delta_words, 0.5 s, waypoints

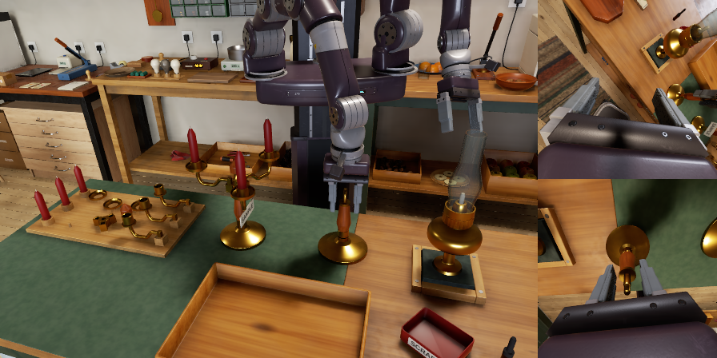R 148 508 760, 1 100 0, -98 1 21, 42. L 461 398 920, 1 83 -55, -90 -24 -38, 94. Base. Camera 633, -3 49 87, 100 5 0

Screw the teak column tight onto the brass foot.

R down 1 cw 19 close 34 L right 0 tipaway 0 B500500500
